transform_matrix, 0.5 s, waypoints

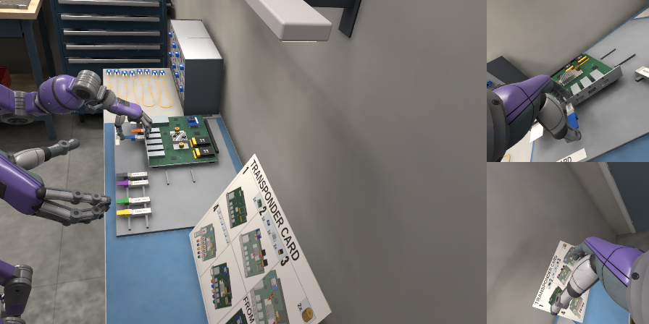R 422 -356 414, 86 43 -27, 35 -89 -30, 96, tips 15 -12 123, 21 106 124, 4 106 125, -13 107 122. L 510 267 51, 13 1 -99, -99 -2 -13, 63, tips 15 -5 124, 25 -83 125, 6 -83 125, -11 -43 56. Base. Camera 487 -845 815, 28 74 -61, 96 -27 11
right matrix: 0.366 0.347 0.863 0.422 -0.171 -0.887 0.429 -0.356 0.915 -0.305 -0.266 0.414; gripper: 0.096; thumb: 0.015 -0.012 0.123; index: 0.021 0.106 0.124; middle: 0.004 0.106 0.125; ring: -0.013 0.107 0.122
left matrix: 0.016 -0.991 0.133 0.510 -1.000 -0.016 0.005 0.267 -0.003 -0.133 -0.991 0.051; gripper: 0.063; thumb: 0.015 -0.005 0.124; index: 0.025 -0.083 0.125; middle: 0.006 -0.083 0.125; ring: -0.011 -0.043 0.056
base: 0.000 0.000 0.000

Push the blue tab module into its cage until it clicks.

right matrix: 0.366 0.347 0.863 0.421 -0.171 -0.887 0.429 -0.356 0.915 -0.305 -0.265 0.414
left matrix: 0.017 -0.995 0.095 0.507 -1.000 -0.017 0.006 0.267 -0.005 -0.095 -0.995 0.049; gripper: 0.084; thumb: 0.015 0.002 0.124; index: 0.023 -0.098 0.125; middle: 0.006 -0.099 0.125; ring: -0.010 -0.040 0.063
base: 0.000 0.000 0.001
